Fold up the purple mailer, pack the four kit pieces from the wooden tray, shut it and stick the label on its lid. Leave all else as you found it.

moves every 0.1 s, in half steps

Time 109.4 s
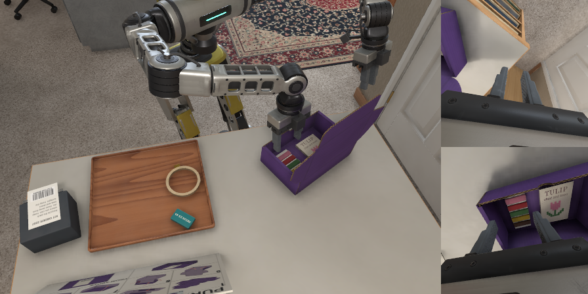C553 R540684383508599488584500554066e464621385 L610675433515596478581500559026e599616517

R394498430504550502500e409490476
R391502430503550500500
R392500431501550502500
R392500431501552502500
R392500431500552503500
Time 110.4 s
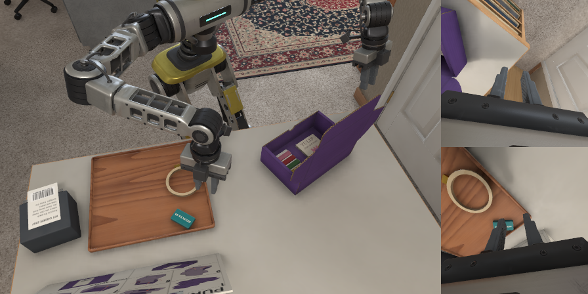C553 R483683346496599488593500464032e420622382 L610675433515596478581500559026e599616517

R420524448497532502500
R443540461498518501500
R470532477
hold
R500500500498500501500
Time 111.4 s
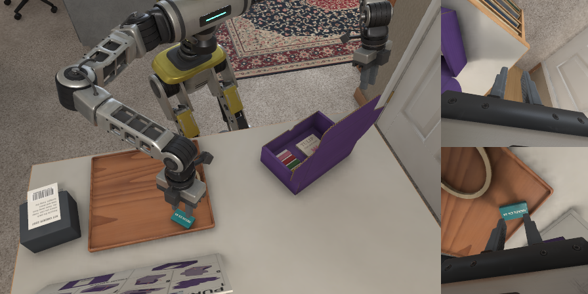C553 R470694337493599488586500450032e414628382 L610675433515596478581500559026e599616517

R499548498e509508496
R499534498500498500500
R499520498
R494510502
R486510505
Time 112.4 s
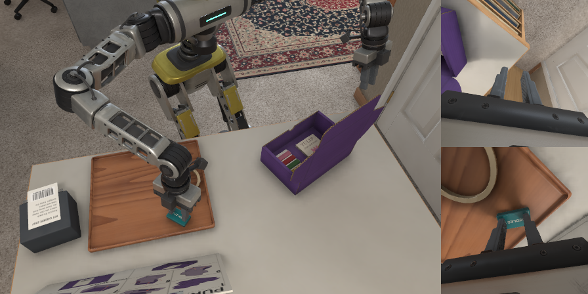C553 R466701338493599488587500451032e411629383 L610675433515596478581500559026e599616517

R491496504
R498480504
R501464504500500500540
R501456504500500500540
R501460504500500500534
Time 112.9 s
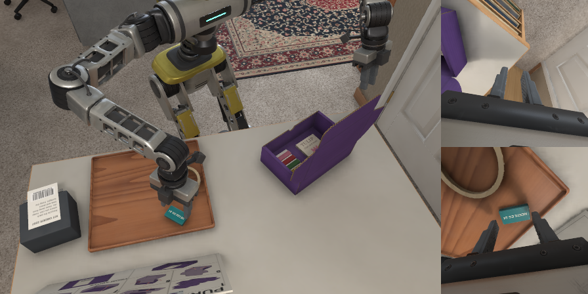C553 R465695340493599488587500451072e409628384 L610675433515596478581500559026e599616517

R500476503
hold
R500500500
hold
hold
hold
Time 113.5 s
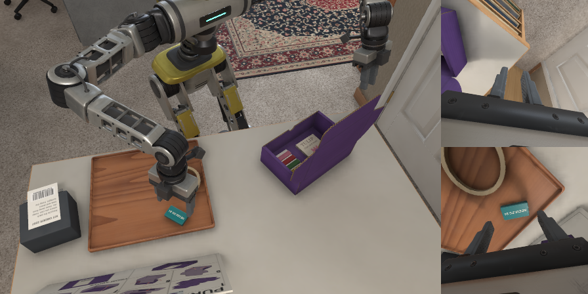C553 R465692340493599488587500451081e409627385 L610675433515596478581500559026e599616517

R499518498
R498534497
R498540497
R499536496
R498532497
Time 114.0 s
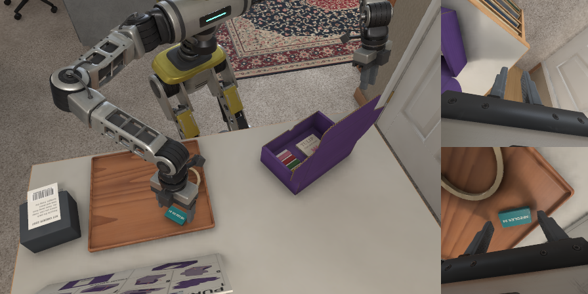C553 R465700339493599488587500451081e410629384 L610675433515596478581500559026e599616517

R498528497
R499516498
R500506500500500500460
R500500500500500500460
R500500500500500500460
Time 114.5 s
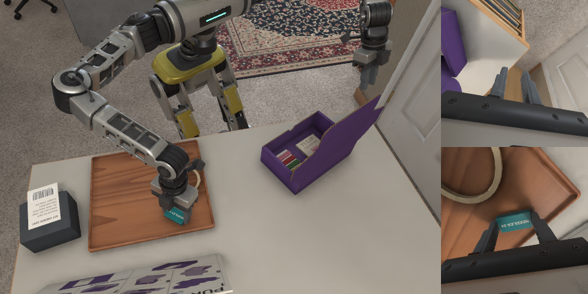C553 R465703339493599488587500451059e410631384 L610675433515596478581500559026e599616517

R500500500500500500490
R500500500500500500490
R500500500500500500490
R504492502
R520454510500502500500
R543418520500506500500e520464497
R572424538500510500500e541460491
R594452551500514500500e563470484
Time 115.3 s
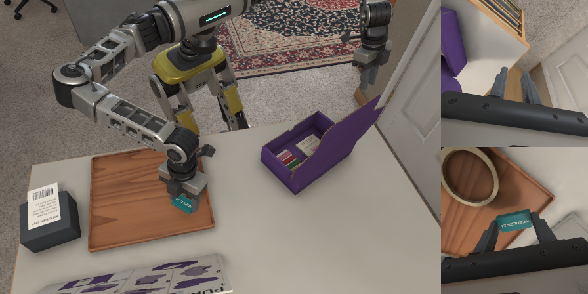C553 R474690343493599488585500447059e414625383 L609675433515596478581500559026e599616517

R607474554500518500500e578476483
R611480556502518499500e588478486
R611482556502518499500e594482491
R609482558500518500500e599484498
R609484558500518500500e599486505
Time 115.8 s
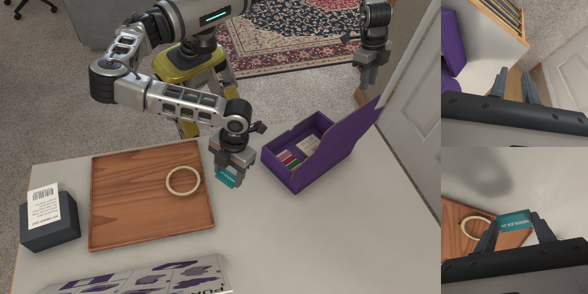C553 R503684359490599490575500434059e438619380 L610675433515596479581500559026e599616517

R611484556499516498500e602488513
R610482555499516498500
R608482556500516500500
R605484556502516499500
R600488552500516500500
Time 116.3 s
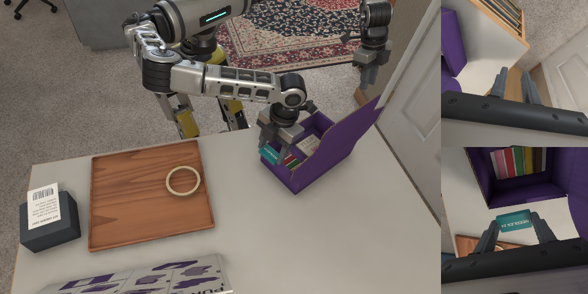C553 R532680374489599492564501423059e466618386 L610675433515596479581500559026e599616517

R587500545499510498500
R568514536499504498500
R540514520
hold
hold
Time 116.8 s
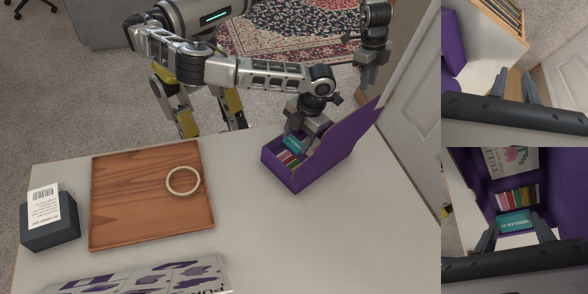C553 R547681382489599492560500420059e481621394 L610675433515596479581500559026e599616517

hold
hold
hold
R499532498
R499564498
R499574498
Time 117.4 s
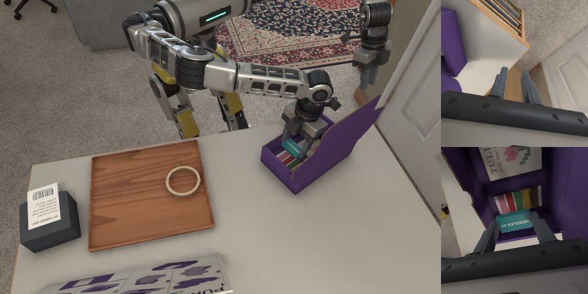C553 R546688381489599492560500420059e481624393 L610675433515596478581500559026e599616517

R502564499
R501556502
R500546500
R500526500
R500508500500500500516
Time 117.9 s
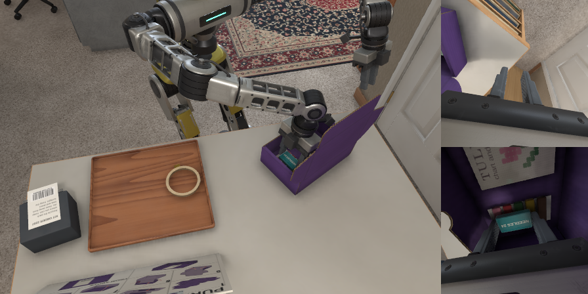C553 R547701381489599492560500420059e482631392 L610675433515596479581500559026e599616517

R500500500
hold
hold
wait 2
R500494500
R500466500
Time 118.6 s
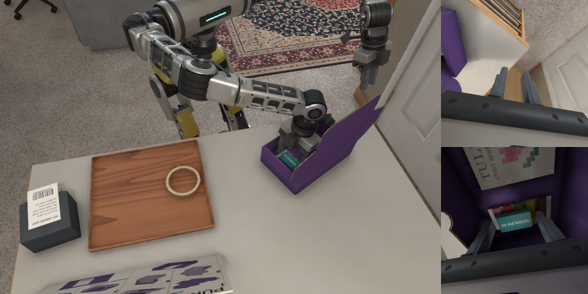C553 R546700381489599492560500420075e482631393 L610675433515596479581500559026e599616517

R500436500
R500420500e496454505
R492424499500498500500
R454452492500486500500
R409484486502470499460 L500500500
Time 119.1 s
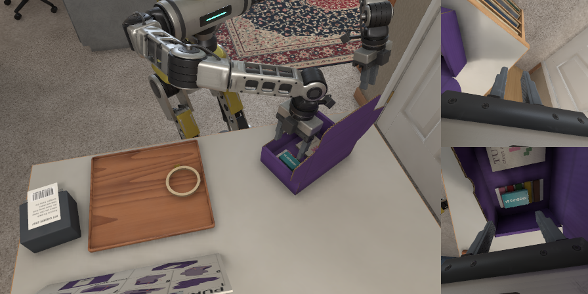C553 R540684380490599491565500424074e477621391 L610675433515596478581500559026e599616517

R385498482503464500460
R383500481503462500470
R385500482502462499500
R385500482502462499500e378494482
R384500483501462502500
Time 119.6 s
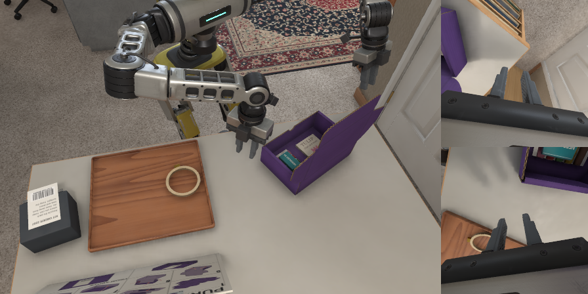C553 R509683375495599489587499451030e444617381 L610675433515596478581500559026e599616517

R384502483501462502500
R385502482500462500500
R385500482498462501500
R387500483500462503500
R387502483500462503500
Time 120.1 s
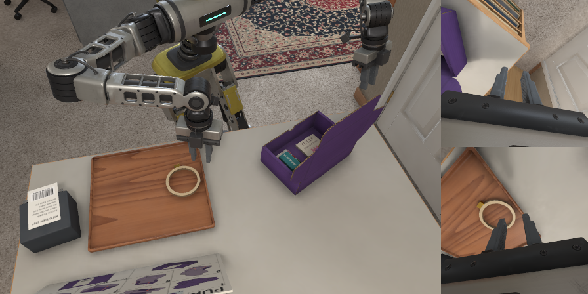C553 R479683371499599487599499485030e411623385 L610675433515596478581500559026e599616517

R391502482498464501500
R399506483498468501500
R421524485498478501500
R443540488500488503500
R471532492
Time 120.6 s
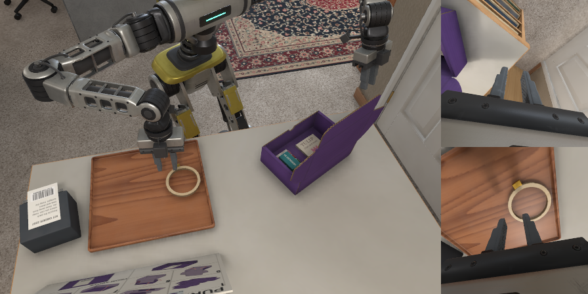C553 R458689367501599486600500506030e389633396 L610675433515596478581500559026e599616517

hold
R499500498
hold
R500504500
R497522500
R494540499
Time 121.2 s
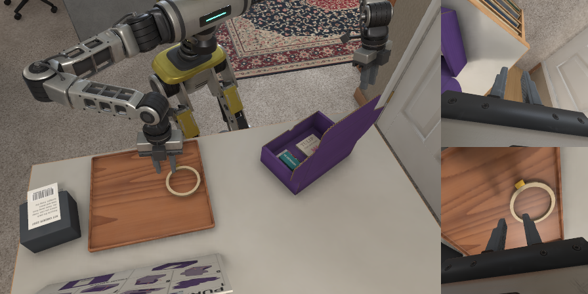C553 R457691366501599486600500506030e388634397 L610675433515596478581500559026e599616517

R496548498
R498544497
R499538496
R499532496e508496497
R502518499
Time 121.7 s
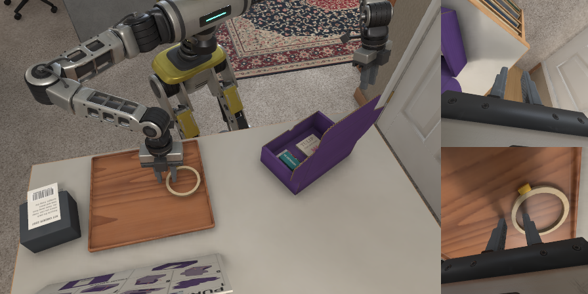C553 R456702366501599487600500506030e389635396 L610675433515596478581500559026e599616517

R502504499499500498470
hold
hold
hold
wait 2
R503492500
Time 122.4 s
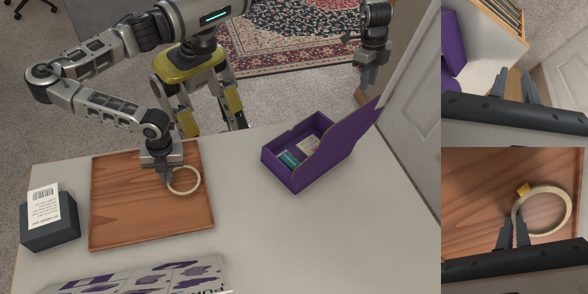C553 R456703366501599486600500506008e389635396 L610675433515596479581500559026e599616517

R518452504500498500500
R539410508500494500500
R572406516501488502500
R597426519501482502500
R613442522501480502500e596442452
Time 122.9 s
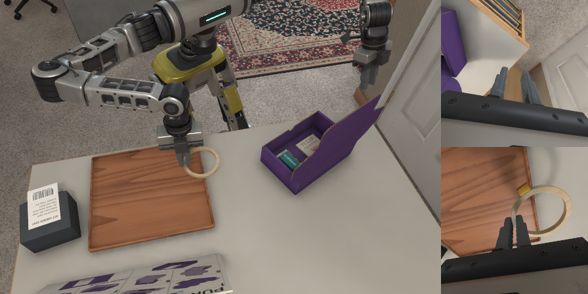C553 R474683369502599487599501516008e399627390 L610675433515596479581500559026e599616517

R617448524502480499500e601442461
R618450523500478497500e604448471
R618454523499478498500
R621464524500478500500
R622476525502478499500
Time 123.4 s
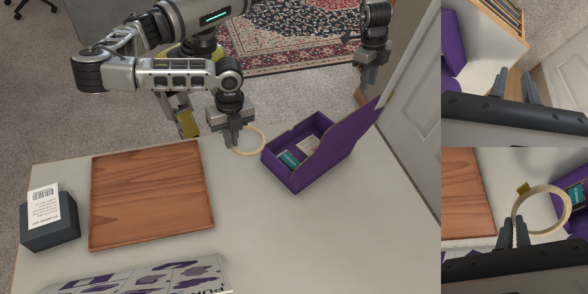C553 R506672376504599488593501536008e428615382 L610675433515596479581500559026e599616517

R625492526500478497500
R625504526499480498500e619494508
R625516526499480498500e618502516
R624520524499478498500e615512523
R620520522499478498500
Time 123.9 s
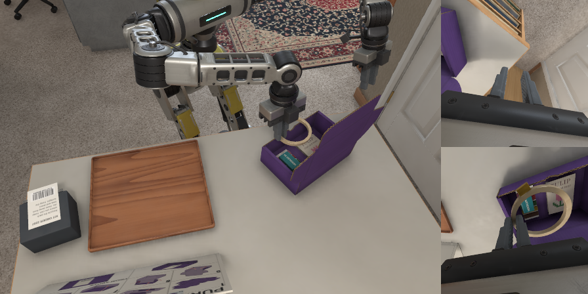C553 R539674383507599489585500553008e460614385 L610675433515596479581500559026e599616517

R614522521499482498500
R598534516499488498500
R577540512
R542528506
hold
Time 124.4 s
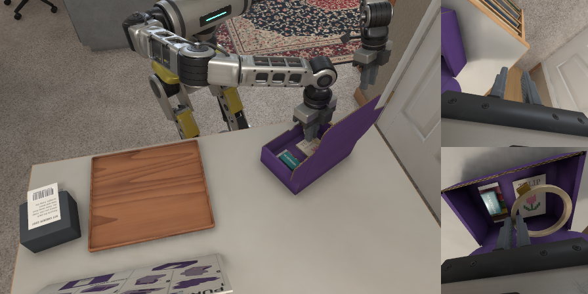C553 R559681387508599489581500559008e482622394 L610675433515596479581500559026e599616517

R499500496499500498500
hold
R500504497
R500530497
R499560496
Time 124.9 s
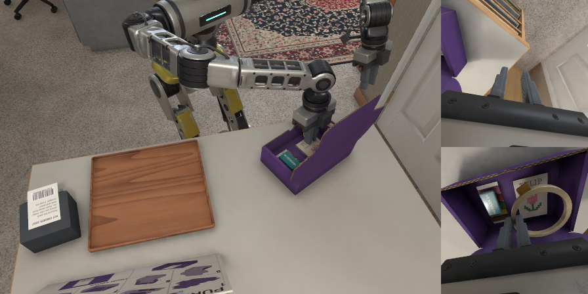C553 R559685386508599489580500559008e482623394 L610675433515596478581500559026e599616517

R500570497
R500562497
R500552500
R500544500
R500526500
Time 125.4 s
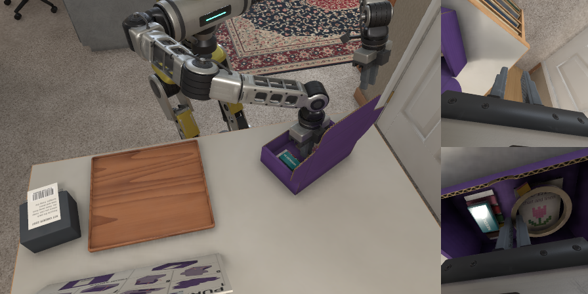C553 R559700386508599489581500559008e483631393 L610675433515596479581500559026e599616517

R500508500500500500514 L496494495500494500500
L485462471490472503500
L472426443479448506500
L465410431475436507500
R500494500 L464408429472434509526
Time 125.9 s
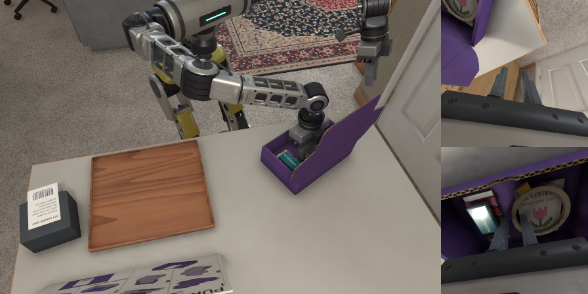C553 R559700386508599489581500559022e484632393 L604660421521594471553514584026e596610511

R500468500 L464410429470436510500
R500438500 L464410429468438511500e465452454
R500424500 L462416426468438514500e460454447
R492426496499500498500 L459424420467438515500e456460443
R459446476494500495500 L456436413465440517500
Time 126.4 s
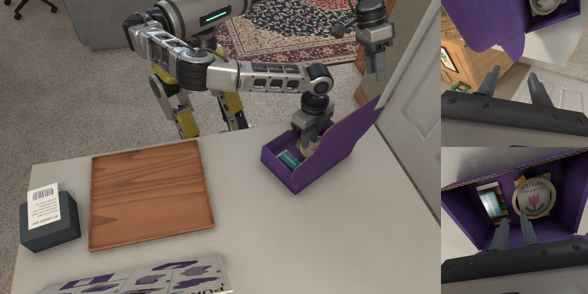C553 R557684385509599488580500559022e482624393 L594638401530587460497543590052e587598496

R420468455490500493540e408460455 L453446408463442518500
R402478444488500491540e389464454 L450458405465446519500
R402478444488500491540 L451468406466452518500
R404480447488500491540 L456474415475466514500
R408486449488500491540 L460478427485480507500
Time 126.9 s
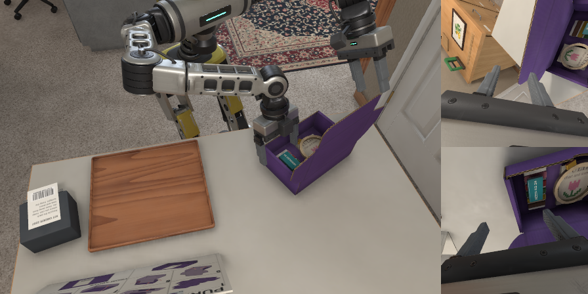C553 R532678371518596477580499560110e454616382 L581628377536579451455561566052e572595477

R425504457490500493500 L475488457492492503500
R444520470492500496500
R471518485
L503500500
hold
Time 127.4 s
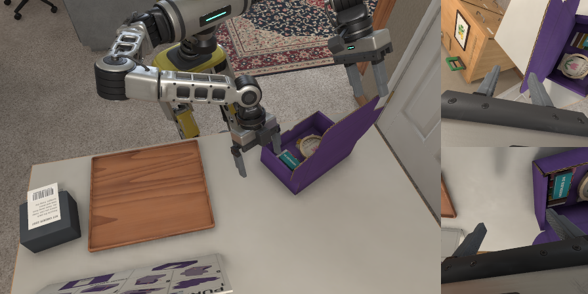C553 R522680365521594472580500560110e439618380 L579627374536579450454562563052e568596472

R500500500 L500500500
R500502500 L500504500
R500510500 L500520500499500498500
R501520502 L500538503
R501526502 L500546503499500498500
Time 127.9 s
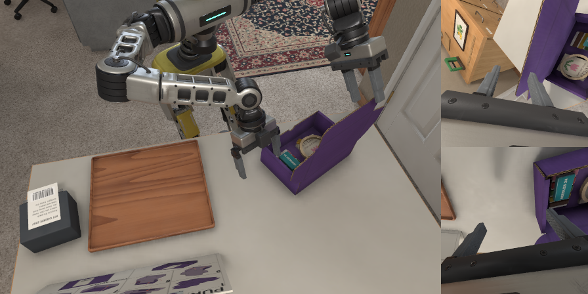C553 R522683365520594472580500560110e440619380 L579632374537578449454563563052e569596472

R501526502 L500544503496500498500
R501526502 L498542501
R500524503 L500536503499500498472
R498520501 L501522502
hold
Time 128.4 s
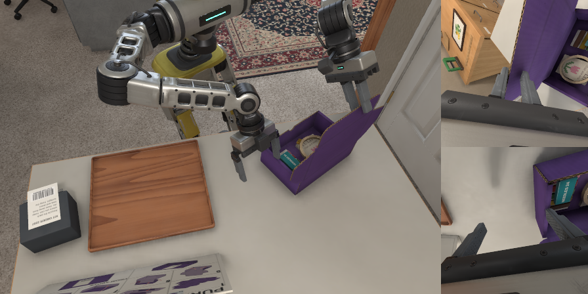C553 R522687365522594473580498559110e440621380 L578640375538576448455565562024e572598474

hold
L500502497496500498500
L498500501483500488500e500480520
L496500508470500477500
L494500512465500474500
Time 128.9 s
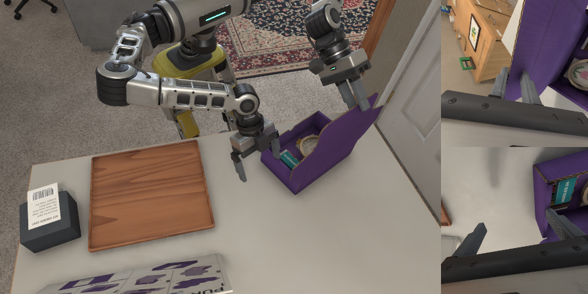C553 R522687365523593473580497559110e439621379 L577640376546563437464578551024e572595477

L494502512466500475500
L493506510467500477500
L494508509469500479500
L496512508469500479500
L496516508470498477500
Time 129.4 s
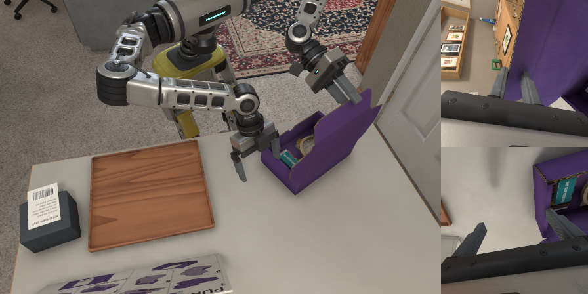C553 R522687365523593473580497559110e439621379 L575640379556529422483596523025e573593480

L492524513471498479500
L489532518475500481507
L486548521481500485500
L487560520487500490500e496534465
L492566513494500495500e493534465
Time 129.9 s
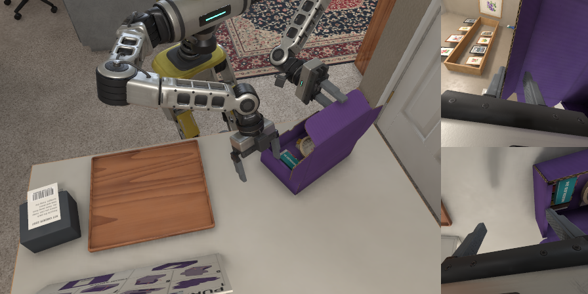C553 R522687365523593473581497559110e439621380 L571648385558503419498600502033e573599473

L498560507495498496500e487528467
Re511496502 L499556506499498498500e484524469
L500554503504498502500e486518475
L501552502509498506500e493514485
L503550500513498508500e501514492
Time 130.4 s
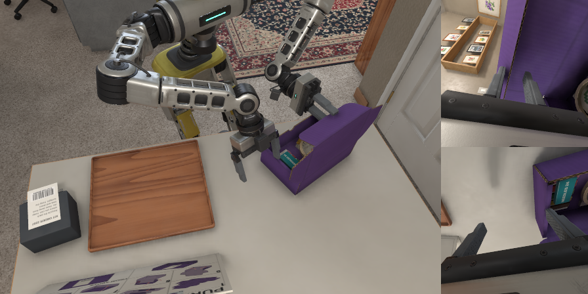C553 R522687365523593473580497559110e439621380 L569661386559504419497600503033e570605467

L504534499510500507500e503508498
Le502502499
hold
L503506498503498500500
hold
hold
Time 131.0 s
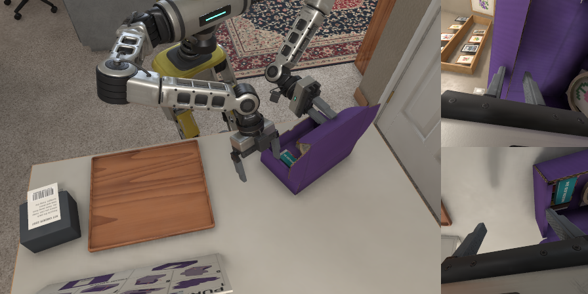C553 R522687365523593473580498559110e440620380 L569664386558508419495600506033e570606466

L489502518503498500537
L478498534505498504540
L489490521521498514540
L506480498539498528540
L512476489548498534537
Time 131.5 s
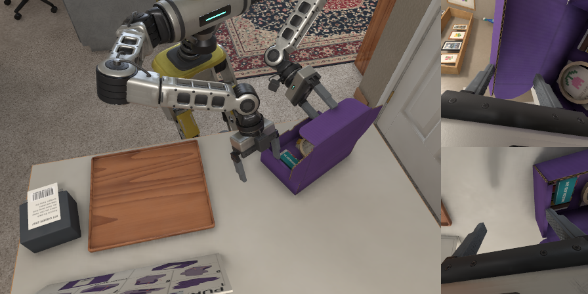C553 R522687365523593473580498559110e439620380 L567660390557531423482595525073e572599473

L510476487549500535500
L511482482543500533500e513484533
R492510503 L516492475536500528500e517508512
R466478505 L523518467523502517500e512524489
R440442510501506504500 L521532469
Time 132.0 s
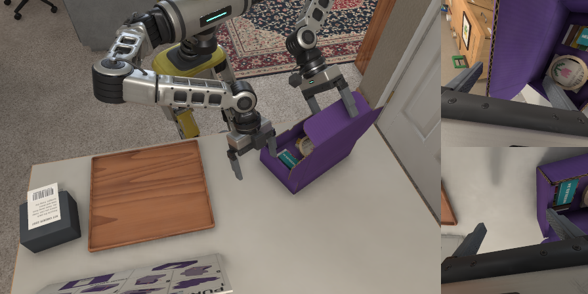C553 R518684366521594473581499559110e437620380 L572660384545564438462576552110e575596479

R452424506509530488500 L493536508
R480436503519554475500 L465530549
R502444499525566471500 L452534566
R512448493528568471460e486488505 L456542564
R519452488531568471460e494486505 L460546556
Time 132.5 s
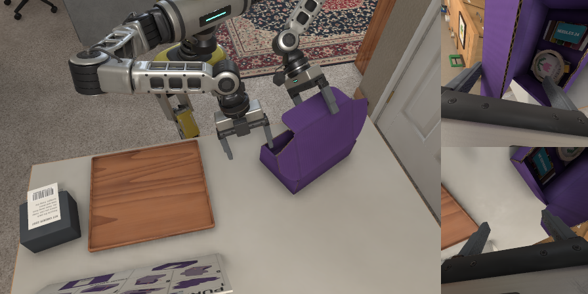C553 R515667366530593479595471509080e427616382 L563667395545563437463578551110e576596480

R523454487531566471460 L466548551
R529456488532566473475 L470548543e495508486
R532460486533564475500 L475544537
R533462485535562476500 L485530524
R534468482534558479500 L498508507
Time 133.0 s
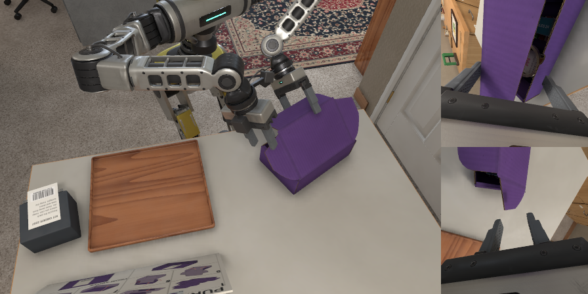C553 R523656362541590486572459445045e429614382 L557676404545564437463577552110e575598477

R537480477528548484500 L515478481
R538492471522536489500 L530454460
R527498479512520493500 L537446449
L535446453
L514442479e492476519
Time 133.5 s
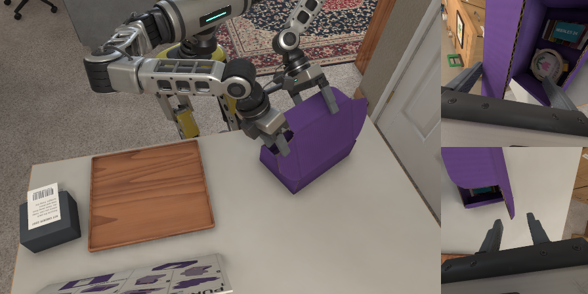C553 R530654358545589489555463425045e436614382 L564664394545564438462577552110e576596480

L491438512
L474438535
L476442548
L518458564
L567476578502500503500e549498604
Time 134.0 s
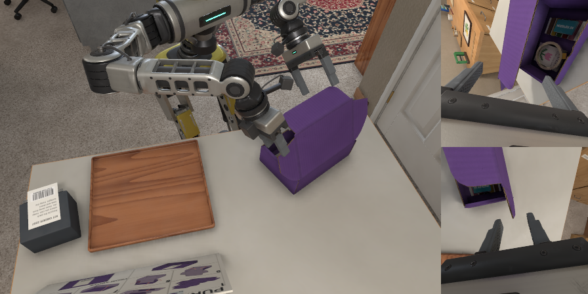C553 R529654358545589489555463425045e435614382 L564650406545564438463577552110e576588493

L597492572513506523500e570528625
L601500554521514541460
L602508518526518551460
L598514486526520551460
L583520460520516540475
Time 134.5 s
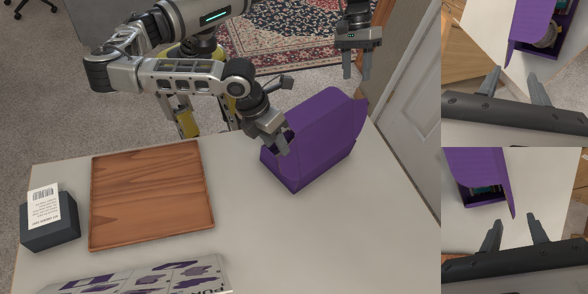C553 R529654358545589489555463425045e435614382 L591651413508586449446547570045e592601514

L563524454515512529500
L534516469508508514500
hold
hold
L500498500500498500500
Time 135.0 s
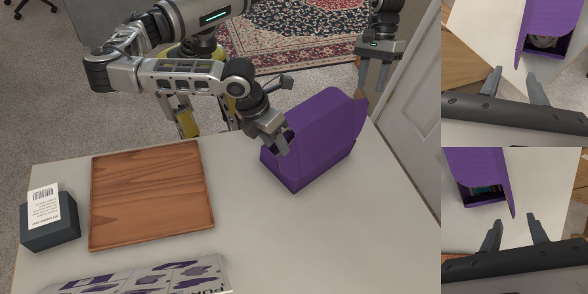C553 R529654358545589489555463425045e435614382 L597654408497588453446538575045e594607505

hold
L500500500500500500500
R502504499 L499504498
R507522500499502498500 L496522491497496500500
R514542499 L494542482498494501500
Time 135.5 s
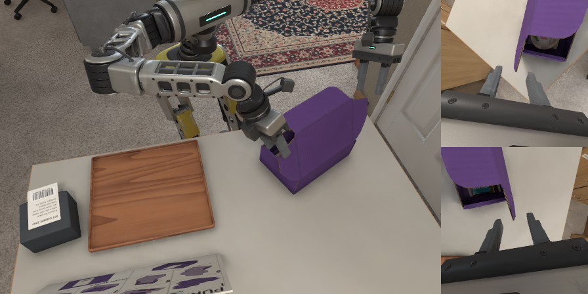C553 R530657358545588488554462425045e436615381 L596657406498588453444538574045e594607505

R519552498499504498500 L493552480497492502500
R519548498500504497460e510510497 L493548480496492501460
R510528500499502498460 L494530489497496500460
R503510500499500498476 L498510497500498500463
hold
